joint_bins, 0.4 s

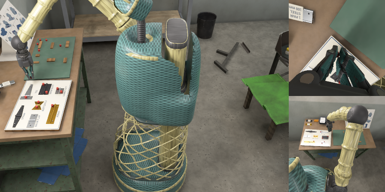R joints 139 6 25 100 -29 -47 97, 743 -57 79, -1 0 -100, -87 -49 1, 8. Torso joints 500. Base. Camera -41 1354 1208, 4 -74 -67, -100 -5 0

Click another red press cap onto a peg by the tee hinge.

126 116 131 125 133 132 147 10 128 128 128 128
